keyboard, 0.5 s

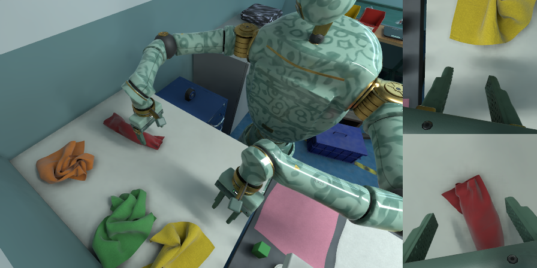R -166 553 423, 0 100 1, -52 1 -85, 89. L 82 534 136, -31 91 -29, -69 -1 72, 43. Base. Camera 1405, 3 79 61, 100 -4 0

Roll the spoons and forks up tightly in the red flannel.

R> d5 f13 s4 x3
